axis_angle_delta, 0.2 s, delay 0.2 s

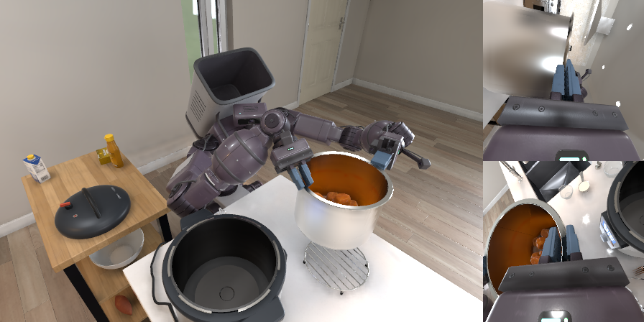R 790 -283 347, 81 -21 -54, -38 -90 -23, 13. L 868 -49 334, 16 -98 -7, -1 -8 100, 4. Camera 1095 -749 800, -62 53 -58, 65 76 -1

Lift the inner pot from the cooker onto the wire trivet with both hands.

right position: -0.2 0.9 -3.0; rotation: 0.48 -0.33 0.81 1.5; gripper: 0.0
left position: -0.5 -0.9 -2.8; rotation: -0.09 -0.99 -0.11 0.5; gripper: 0.0
